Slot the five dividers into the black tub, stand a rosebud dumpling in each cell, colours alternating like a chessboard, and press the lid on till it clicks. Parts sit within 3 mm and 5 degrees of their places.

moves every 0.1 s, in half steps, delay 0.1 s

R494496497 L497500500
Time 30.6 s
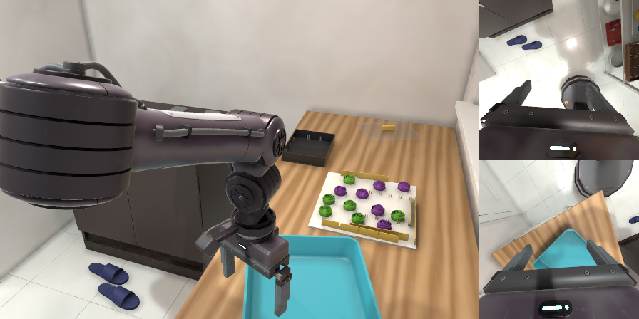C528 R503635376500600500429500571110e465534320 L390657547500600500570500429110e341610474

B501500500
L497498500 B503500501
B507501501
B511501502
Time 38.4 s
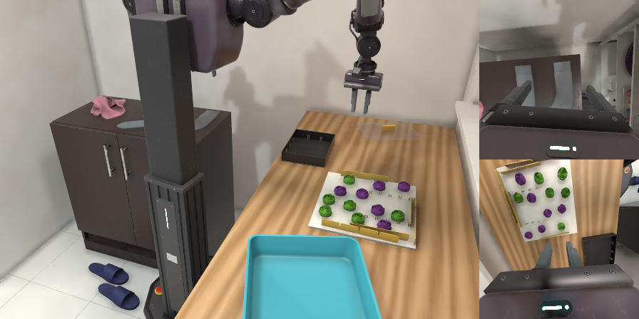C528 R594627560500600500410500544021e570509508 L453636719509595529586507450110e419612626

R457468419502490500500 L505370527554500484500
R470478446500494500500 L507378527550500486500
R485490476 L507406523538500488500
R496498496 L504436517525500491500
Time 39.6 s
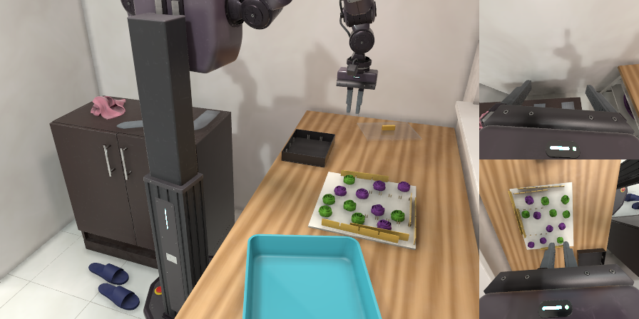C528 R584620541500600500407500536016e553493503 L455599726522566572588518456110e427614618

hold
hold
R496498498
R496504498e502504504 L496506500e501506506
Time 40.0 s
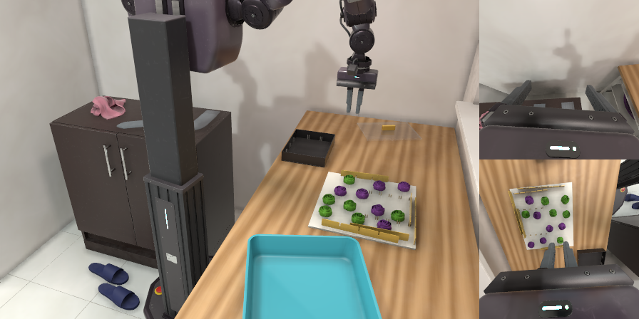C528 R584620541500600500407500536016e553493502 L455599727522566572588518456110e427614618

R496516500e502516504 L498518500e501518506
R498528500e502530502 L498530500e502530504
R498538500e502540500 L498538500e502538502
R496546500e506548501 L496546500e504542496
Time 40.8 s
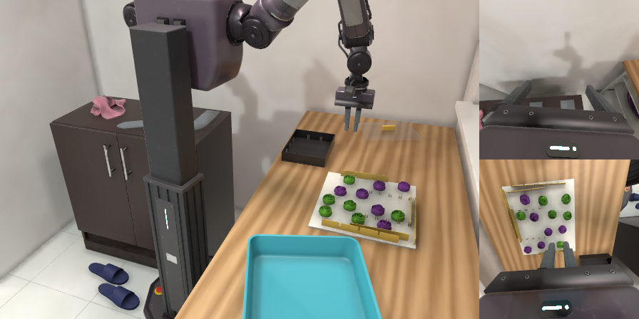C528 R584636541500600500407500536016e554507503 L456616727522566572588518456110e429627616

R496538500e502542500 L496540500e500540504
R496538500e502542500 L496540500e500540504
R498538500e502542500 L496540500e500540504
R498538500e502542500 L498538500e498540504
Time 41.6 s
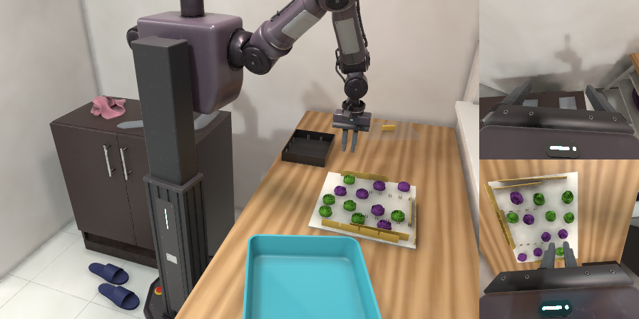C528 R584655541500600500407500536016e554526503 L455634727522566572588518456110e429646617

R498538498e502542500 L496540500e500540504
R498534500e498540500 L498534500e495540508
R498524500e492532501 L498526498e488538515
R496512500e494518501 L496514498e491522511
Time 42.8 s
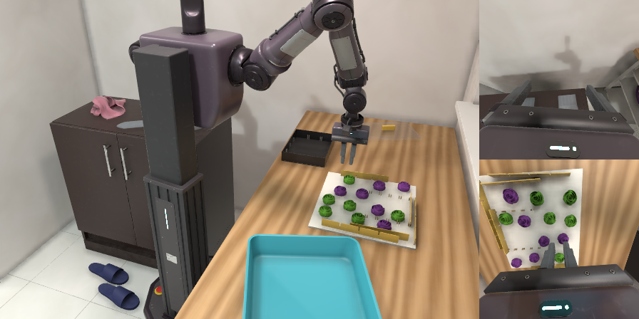C528 R584665540500600500405500531016e552537503 L455644727522566572588518456110e427658618

R480524449500442498500
R476528441500434498500
R477530439500430500500
R477530439500430500500
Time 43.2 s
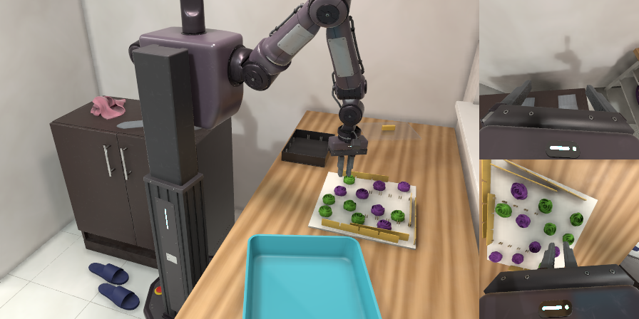C528 R579671528500600500401500486016e551535504 L455644727522566572588518456110e427658618

R477528439500432500500
R474528441500432500500
R476530441500430498500
R478532441500432498500
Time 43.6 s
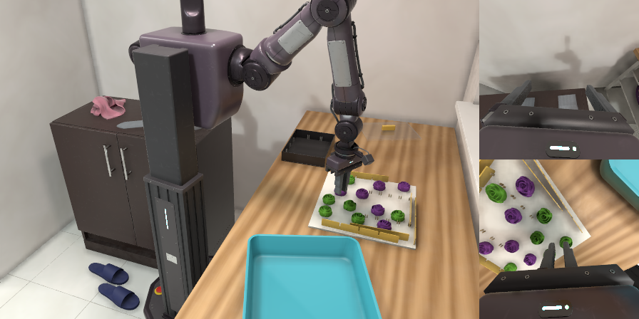C528 R574678515500600500422500437016e553535506 L455644727522566572588518456110e427658618

R476540443500434500500
R481546452500446500500
R487546472500468500500
R493536489500486500500
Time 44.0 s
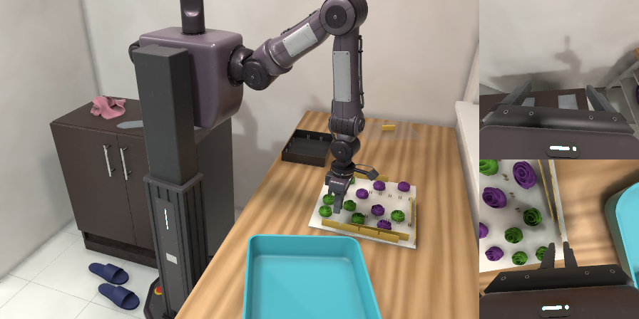C528 R570687504500600500457500410016e560541506 L455644727522566572588518456110e428658618

R496516496
hold
hold
hold
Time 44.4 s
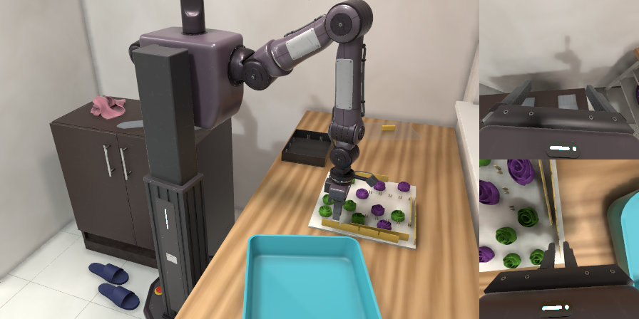C528 R570691503500600500460500408016e563546505 L455644727522566572588518456110e428658618

hold
R498516502
R498534504
R498538502
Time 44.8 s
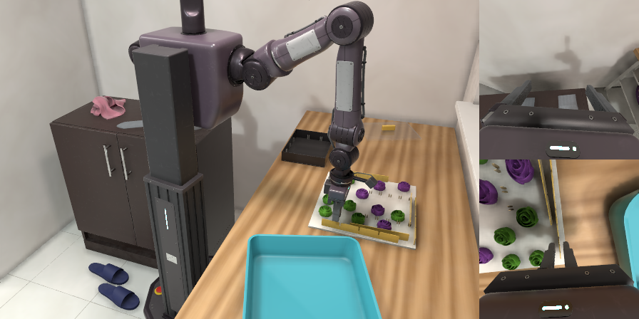C528 R570693503499600500460500408016e564547505 L455644727522566572588518456110e428658618

R498530500
R496516500
hold
hold
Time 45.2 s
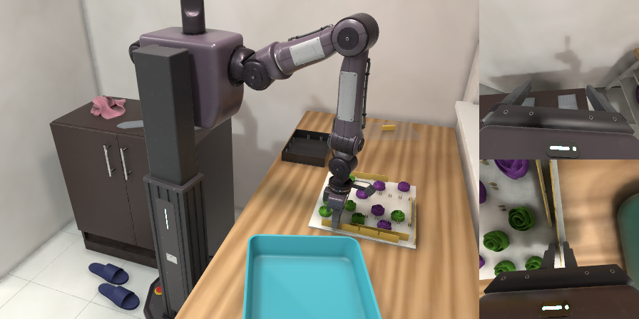C528 R570699503499600500460500408016e568554504 L455644727522566572588518456110e428658618

R498498500500500498484
hold
hold
hold
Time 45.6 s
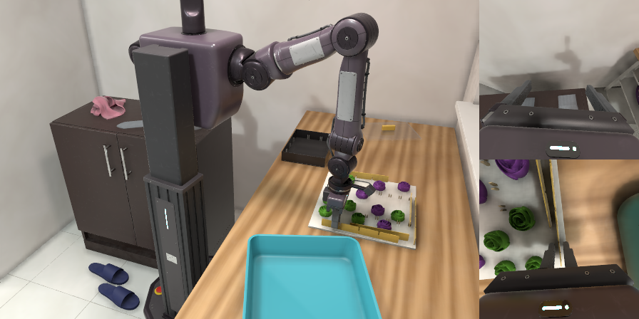C528 R570699503500600500460500408009e568554504 L455644727522566572588518456110e428658618

hold
hold
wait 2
R498470500
R498436500
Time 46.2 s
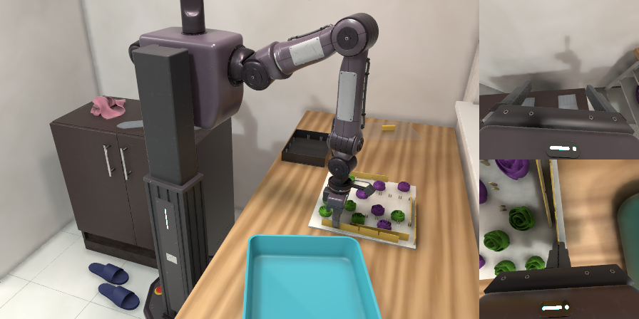C528 R570699503500600500460500408001e568554504 L455644727522566572588518456110e428658618

R498412504500496500500
R496406518500492500500
R495430558500478500500
R497462600500460500500
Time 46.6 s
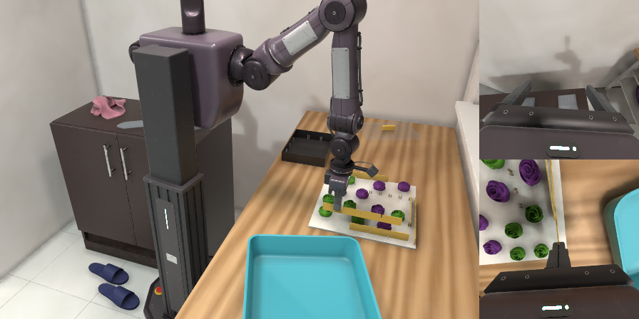C528 R570682505501600500462500407001e558537509 L455644727522566572588518456110e428658618

R500484621500450502500
R500496629500448502500
R498502629500448500500
R496500628500448498500
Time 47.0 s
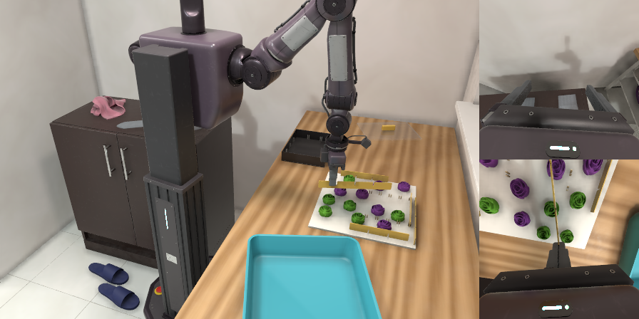C528 R570677531500600500497500400001e559534514 L455644727522566572588518456110e427658618

R495498630502448498500
R498498629502450500500
R499500615502456500500e559574515
R499498600502462500500
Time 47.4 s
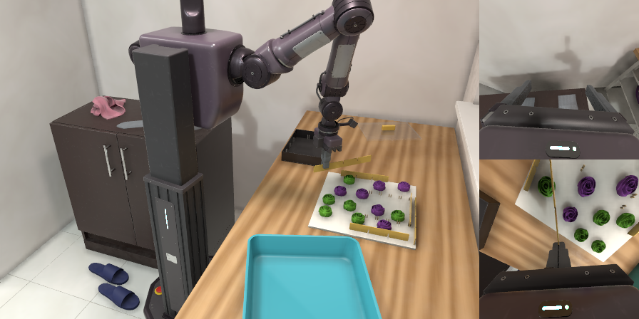C528 R570677559500600500536500407001e570544518 L455644727522566572588518456110e427658618

R500498593502464498500
R500498589500464498500e537538565
R498496590500464498500e523498599
R497496598502462500500e509480616
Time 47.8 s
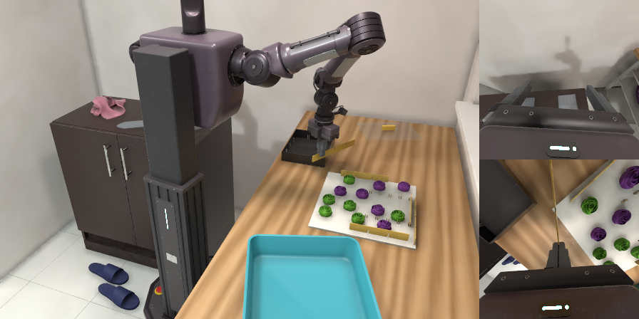C528 R570677580500600500562500421001e580557526 L455644726522566572588518456110e427658618

R495498614502454500500e498480629
R496502622502450500500
R495514618502454500500e487512619
R495528596502462500500e491534596 L498498498
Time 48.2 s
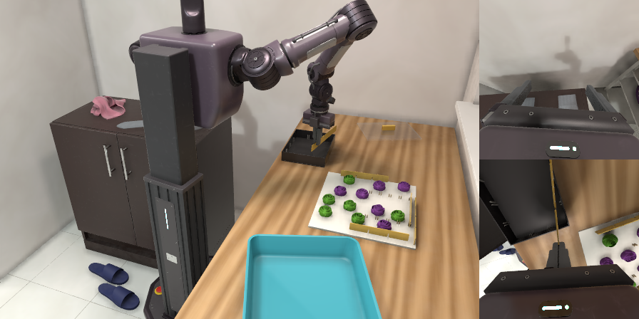C528 R570678605500600500584500446001e580553554 L455644727522566572588518456110e427658618

R496542554502476500500e499540560
R500542518e502536534
R502524502
hold
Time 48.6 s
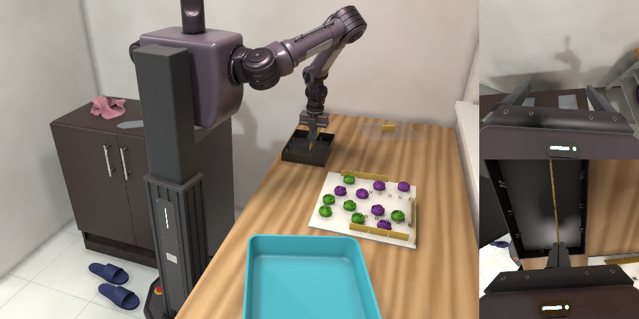C528 R569686619500600500593500464001e579561569 L455644727522566572588518456110e427658618

hold
hold
hold
R500498498500498500500
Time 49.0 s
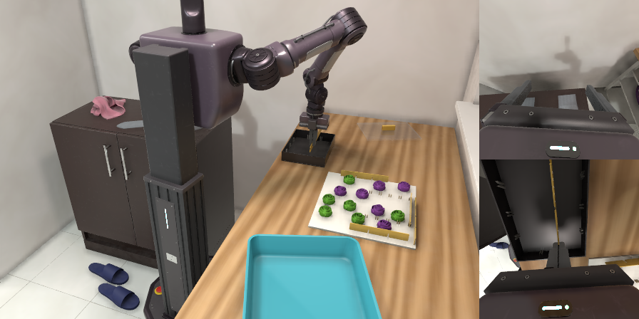C528 R570687619500600500593500463001e579561569 L455644727522566572588518456110e427658618

hold
hold
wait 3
R500500498
R501502494500502500500
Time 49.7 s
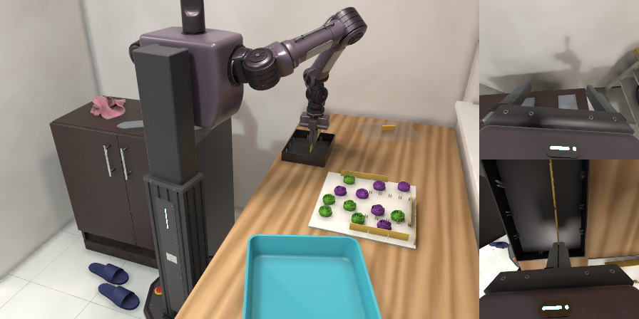C528 R570687619500600500593500464001e579561569 L455644727522566572588518456110e427658618

R501502494498502500500
R498502496496500502500
R498506498496500502500
R498510500496500502500
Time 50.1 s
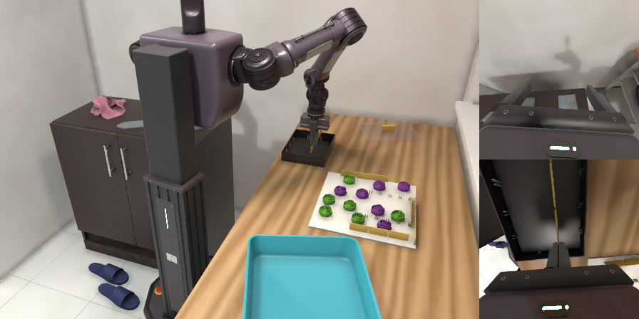C528 R570688618500600499593500463001e579561569 L455644727522566572588518456110e427658618

R498508502
R500504502
R500506500502500498500
R500512500506500497500
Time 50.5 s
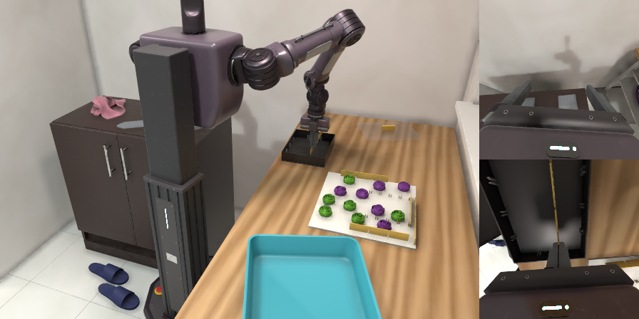C528 R570690618498600497593500463001e579563572 L455644727522566572588518456110e427658618

R498520498
R498522498502500498500e496508516
R498518498502500498500e492500519
R498512498e490498521
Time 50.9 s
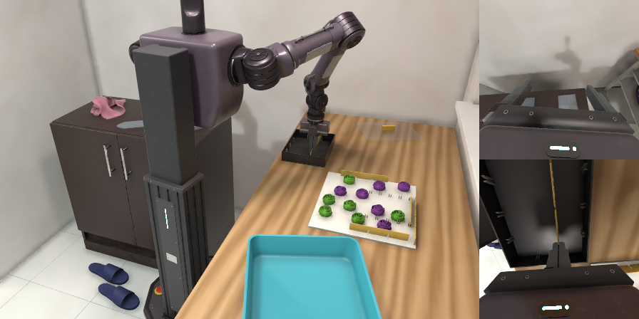C528 R570694618500600500593500463001e579565573 L455644727522566572588518456110e427658618

R498506498e492498515
hold
hold
R498498498
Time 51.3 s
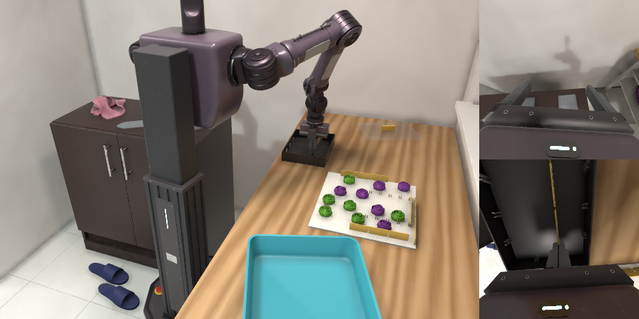C528 R570696618500600500593500464001e578564575 L455644727522566572588518456110e427658618

R498500498
R498508498e500512502 L498508498e502506504
R498518498e500522502 L498520498e502518504
R498522498e500526502 L498524500e502524504
R500514500 L498514500e502516504
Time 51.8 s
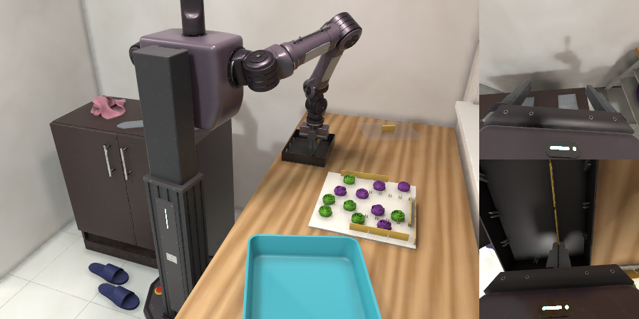C528 R570698618500600500593500464001e578566575 L455646727522566572588518456110e427660618

Le502504504
R498500498
hold
hold
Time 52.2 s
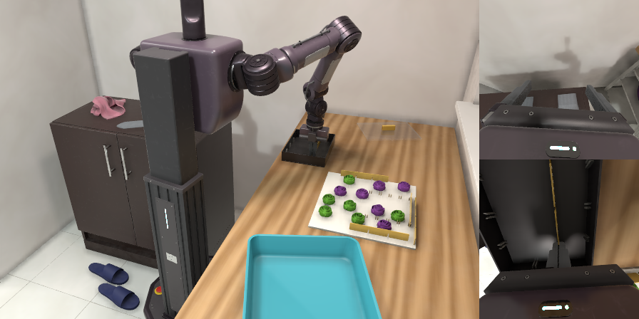C528 R570700618500600500593500464001e578568575 L455648727522566572588518456110e427663618

R498500498500500500514
hold
hold
hold
hold
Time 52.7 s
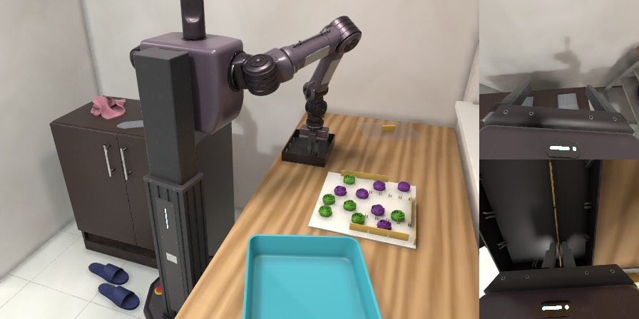C528 R570700618500600500593500464015e578568575 L455648727522566572588518456110e427663618

hold
R498468500e509492477
R500434498e509474459
R503412490e502454450
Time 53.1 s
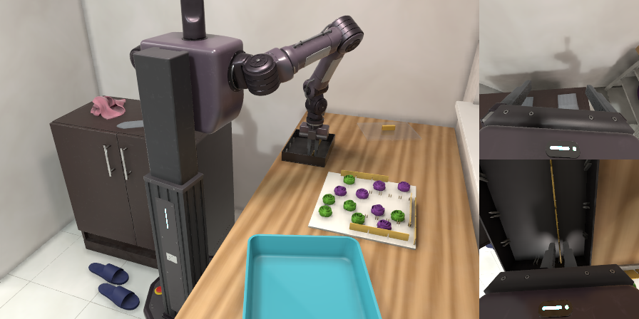C528 R570695618500600500593500464015e579568573 L455648727522566572588518456110e427662618

R503400476e504456432
R510402449e511468403
R516416425e507476386
R514438427
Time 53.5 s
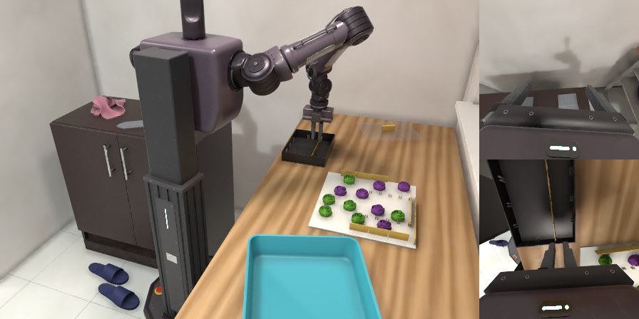C528 R572677613501600501593500464015e580558555 L455648727522566572588518456110e427662618

R510460443498500502500
R505480470
hold
hold
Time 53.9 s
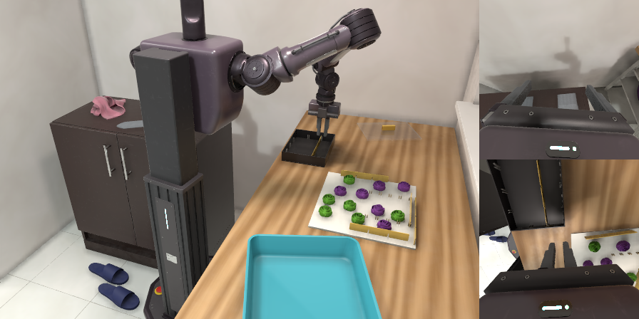C528 R574667601499600501593501464015e580557538 L455648726522566572588518456110e427663618

hold
hold
R500496496500502498500
R507494493500506498500
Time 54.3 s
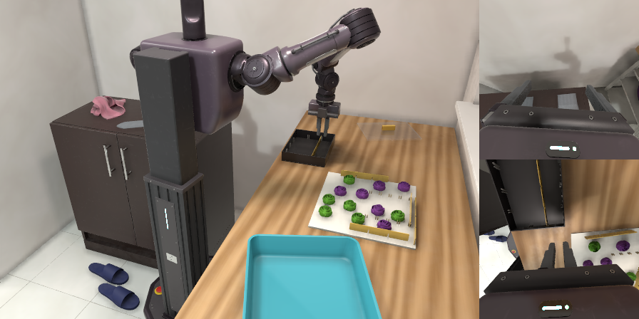C528 R574667601500600500593500463015e580557538 L455648727522566572588518456110e427663618

R515492490498512498500
R524490487498518496500e494488497
R532488482499524492500e491482493
R541482476499530490500e491486487
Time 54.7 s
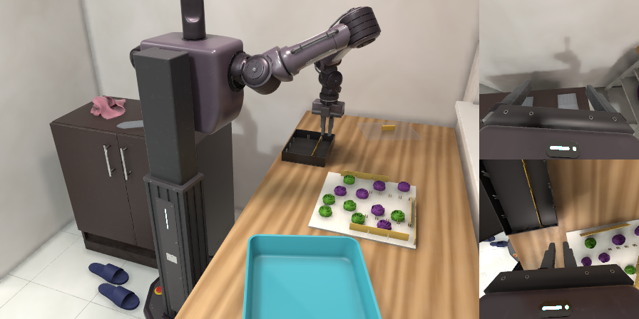C528 R579666598502600499588498453015e579556536 L455648727522566572588518456110e427663618

R546478469499536490500e490484483
R552476464501542488500e486480480
R557474458501548488500e483480476
R558470450501554488500e481482474
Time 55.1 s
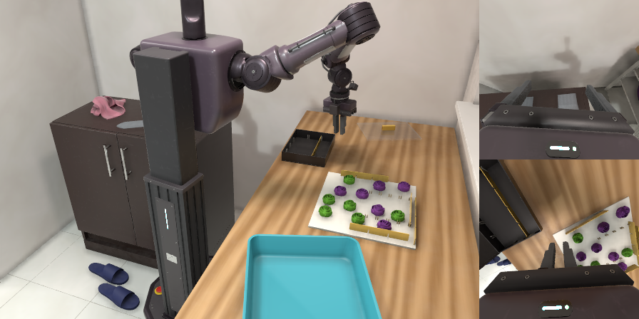C528 R590661591510599498570491429015e577552531 L455648727522566572588518456110e428662618

R559466444502558486500e482484468
R559466438504560486500e480486466
R556468430506564487500e478488461
R553468425508568487500e476490459
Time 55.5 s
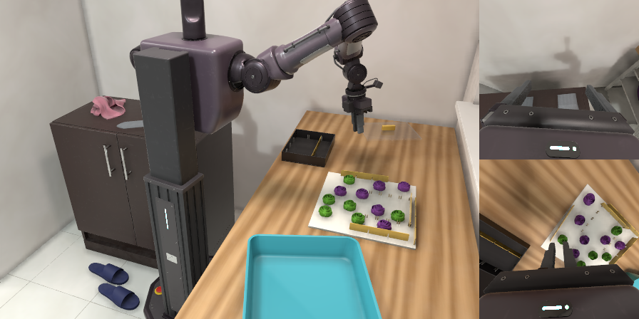C528 R604654578517598494530489405015e572549522 L455648727522566572588518456110e427662618

R547470421509570489500e475494457
R540474416511572489500e475502455
R532478415511574491500e475506453
R524484416513574493500e477512455
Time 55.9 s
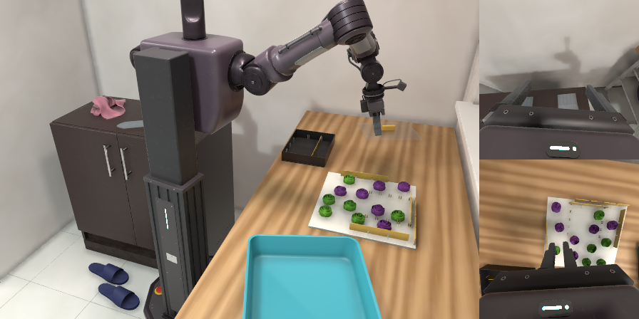C528 R615648560521597491475497403015e565547511 L455648727522566572588518456110e428662618

R516492415513574495500e477516453
R507500418513574495500e477520455
R501506424512572497500e479524455
R494512429514568500500e481528458
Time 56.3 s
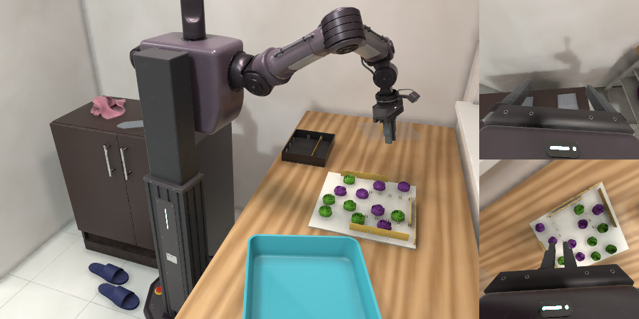C528 R618647544519598490431506428015e559551500 L455648727522566572588518456110e428662618

R489518436514564502500e480530460
R482522442512562503500e484534464
R480526449511558505500e485534468
R478528459511552505500e487534472
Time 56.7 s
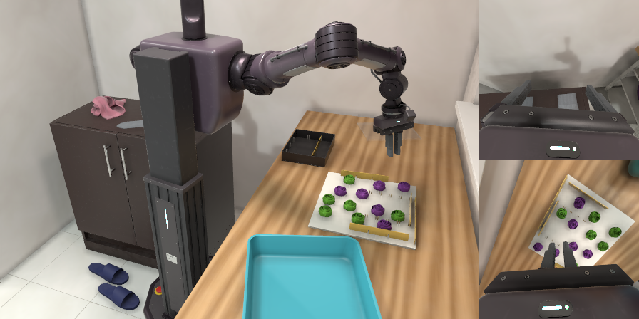C528 R616652528512599492403510478015e554557490 L455648727522566572588518456110e428662618

R476528465509548507500e489532477
R475528471507542507500e490528481
R476526479507536507500e492528483
R480522484505532507500e496528485
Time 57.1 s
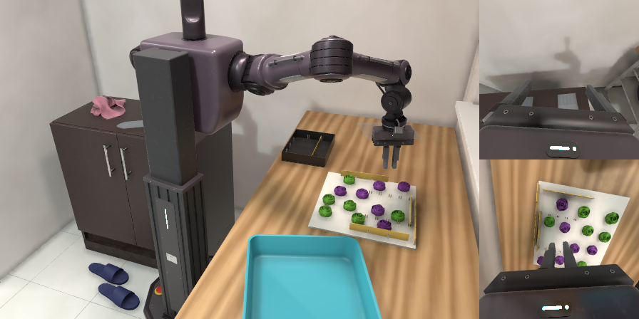C528 R611659521505600497401505514015e551564484 L455648727522566572588518456110e428662618

R481520488504526504500e497524490
R483516492504520504500e497518492
R487510494504516504500e497510494
R492506497502510502500e502508498
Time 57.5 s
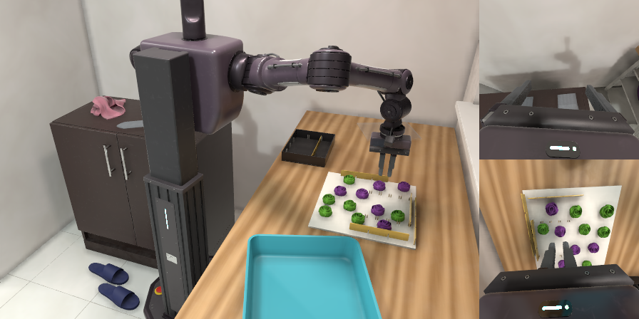C528 R608664519500600499406501533015e549569482 L455648727522566572588518456110e428662618

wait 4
R496498500
hold
R496496500
hold
